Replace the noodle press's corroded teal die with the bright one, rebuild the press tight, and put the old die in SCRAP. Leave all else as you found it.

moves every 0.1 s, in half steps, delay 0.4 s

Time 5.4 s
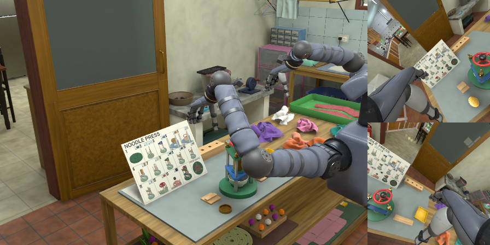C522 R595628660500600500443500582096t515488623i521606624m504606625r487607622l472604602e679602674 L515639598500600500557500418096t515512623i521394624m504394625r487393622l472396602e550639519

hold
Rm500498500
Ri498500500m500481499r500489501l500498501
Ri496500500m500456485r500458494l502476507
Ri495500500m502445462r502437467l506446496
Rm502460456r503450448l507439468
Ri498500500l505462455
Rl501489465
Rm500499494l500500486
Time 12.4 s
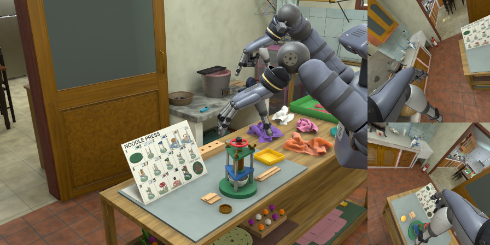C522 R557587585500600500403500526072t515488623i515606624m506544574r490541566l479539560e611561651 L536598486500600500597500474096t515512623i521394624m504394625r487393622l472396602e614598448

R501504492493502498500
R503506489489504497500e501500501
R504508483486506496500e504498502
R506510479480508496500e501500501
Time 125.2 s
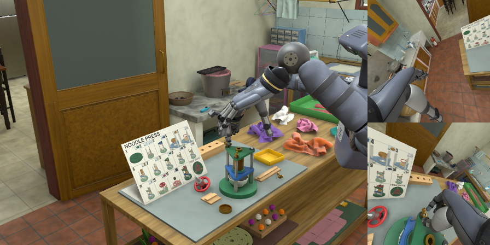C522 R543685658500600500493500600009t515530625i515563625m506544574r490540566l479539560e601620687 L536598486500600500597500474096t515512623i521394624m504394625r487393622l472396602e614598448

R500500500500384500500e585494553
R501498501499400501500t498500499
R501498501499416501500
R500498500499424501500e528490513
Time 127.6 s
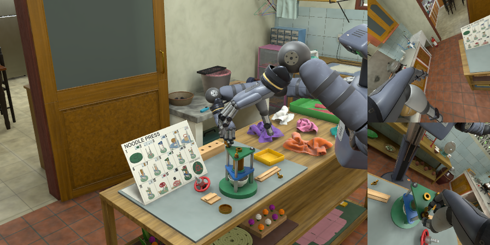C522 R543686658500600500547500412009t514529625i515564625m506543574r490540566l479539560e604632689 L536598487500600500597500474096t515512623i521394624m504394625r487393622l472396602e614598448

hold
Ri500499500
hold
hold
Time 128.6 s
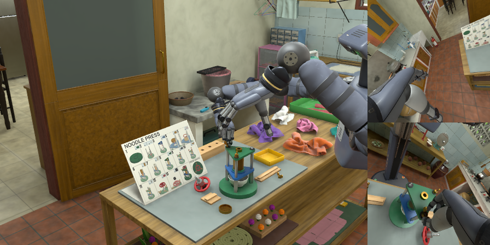C522 R542685657500600501523501403008t515531625i515563625m506543574r490540566l479539560e607632692 L536598486500600500597500474096t515512623i521394624m504394625r487393622l472396602e615598448

R497488497499580501500
R499492499499576501500
R503494500499574501500
R503494500500572500500e505478503
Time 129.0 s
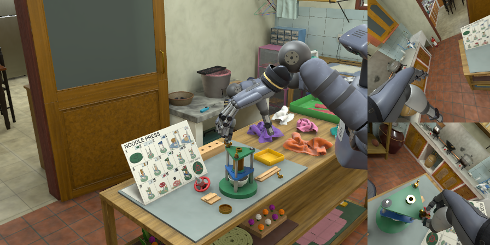C522 R543682658501600501445501417009t515530624i515564625m506543574r490540566l479539560e625628706 L536598487500600500597500474096t515512623i521394624m504394625r487393622l472396602e614598449

R500494500500574500500
R499498499500578500500
R499500499500582500500e468496485
R497500500500594500500
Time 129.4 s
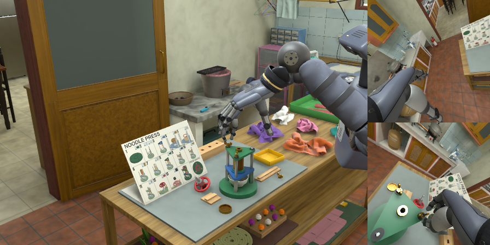C522 R543681658500600500408500460009t515530625i515564625m506543574r490540566l479539560e632623710 L536598487500600500597500474096t515512623i521394624m504394625r487393622l472396602e615598449

R499500501500606500500
R499498501500614500500e414502445
R497500500501618499500
R499506499501618499500e412506428
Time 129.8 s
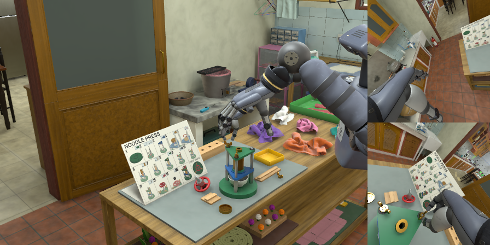C522 R543680658500600500402500519009t515530625i515564625m506543574r490540566l479539560e629621708 L536598486500600500597500474096t515512623i521394624m504394625r487393622l472396602e615598448

R501516499500614497500e424492426 Le500502500
R501522499500578497500e452490449
R501528499501528499500
R503522503501466499500
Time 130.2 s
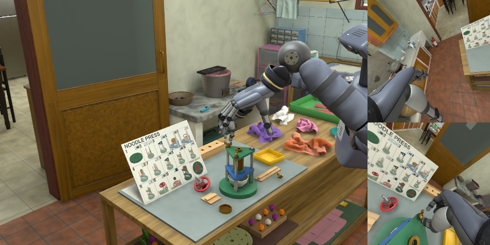C522 R543680658499600499451500587009t515530625i515564625m506544574r490540566l479539560e612622697 L536598486500600500597500474096t515512623i521394624m504394625r487393622l472396602e614597448

R503510503499412499500
R503502503499388499500e568480565
R503500500500384500500
R501498499499382501500e584488562
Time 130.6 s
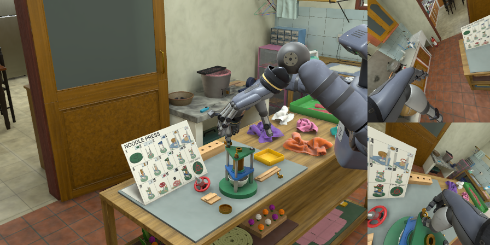C522 R543685657500600500490500599009t515530625i515564625m506544574r490540566l479539560e601622687 L536598486500600500597500474096t515512623i521394624m504394625r487393622l472396602e614598448

R501500499497382500500t498500500
R500500500499398501500
R501500501499416501500
R501498501499424501500i500499500e530488513
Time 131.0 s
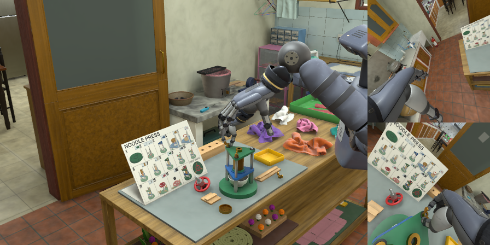C522 R543686658501600500420500560009t516530625i515564625m506544574r490540566l479539560e614619699 L536598486500600500597500474096t515512623i521394624m504394625r487393622l472396602e614598449

R500498500499428501500t498500500i500498500
R499498501499434501500t498500499
R499498501499436501500
R499500501500436500500i500498499
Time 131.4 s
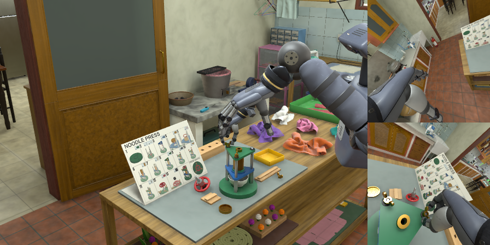C522 R543686658501600501400501491010t516530625i515565626m506544574r490540566l479539560e628618708 L536598487500600500597500474096t515512623i521394624m504394625r487393622l472396602e614598448

R500500500500430500500t498501500e485554495 Le501500499
R500498500500422500500i500498499e478576487
R500500503500416500500e462568475
R500500500500402500500
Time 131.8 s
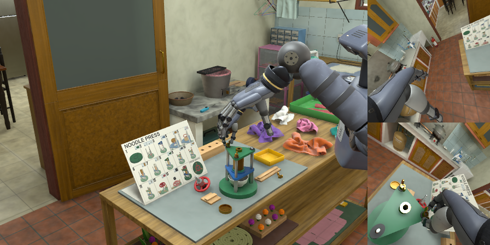C522 R543686658500600500417500443010t515529624i515564626m506544574r490540566l479539560e630618708 L536598486500600500597500474096t515512623i521394624m504394625r487393622l472396602e615598449

R500500500500390500500
R500500500500384500500e406498431
R500498500500398500500
R500492500503480500500
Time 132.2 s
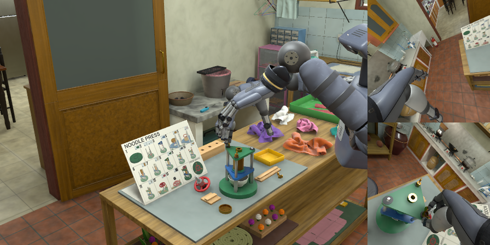C522 R543686658500600500465500406009t515530624i515564625m506544574r490540566l479539560e625631705 L536598487500600500597500474096t515512623i521394624m504394625r487393622l472396602e615597448

R500488500503570500500
R504486504503610500500i500501501e586490570
R505484506500614500500t501500500e592480565
R501484501499604501500i500501500e575476548
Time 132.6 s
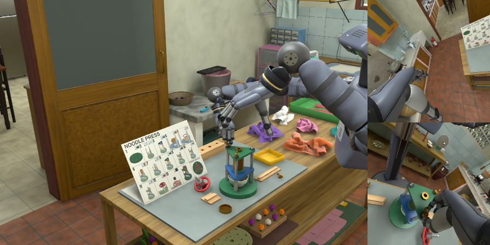C522 R543686657500600499536499407009t515529624i515563625m506544574r490540566l479539560e607632692 L536598486500600500597500474096t515512623i521394624m504394625r487393622l472396602e615598448

R499488496500592503500
R499490496501584501500t501500500
R500492497500578500500
R501492501499574501500
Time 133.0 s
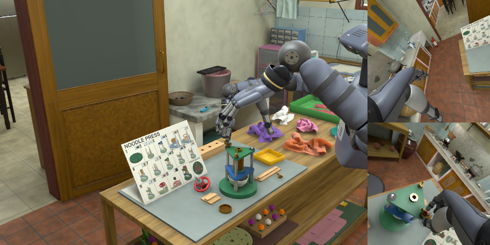C522 R543682658501600500460501408009t514530624i515564626m506543574r490540566l479539560e622631704 L537598487500600500597500474096t515512623i521394624m504394625r487393622l472396602e615597448

R501494501499574501500e503474503
R500496500500578500500
R499498499500580500500
R499500499500584500500
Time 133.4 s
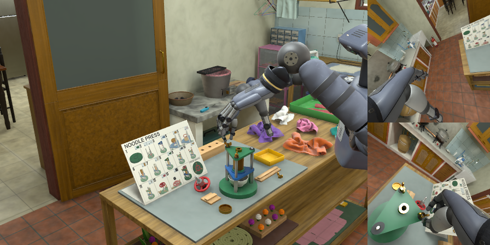C522 R543681657501600501414501449009t515530624i516563625m506544574r490540566l479539560e632625709 L536598486500600500597500474096t515512623i521394624m504394625r487393622l472396602e615597448

R497500500500596500500e444498473
R499500501500608500500
R499500501501614499500
R500502500501616499500e412512434
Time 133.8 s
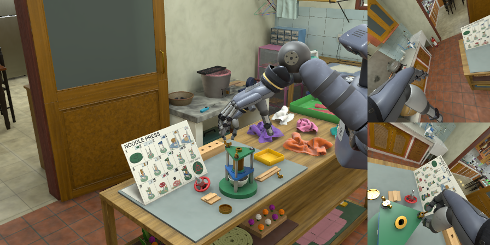C522 R543680658500600500400500506009t515530624i516563625m506544574r490540566l479539560e630622709 L536598486500600500597500474096t515512623i521394624m504394625r487393622l472396602e615597448

R500508497500618497500e416502430
R500516497500610497500e426482429
R501522499501568499500e455486455
R501528501501516499500e487498485
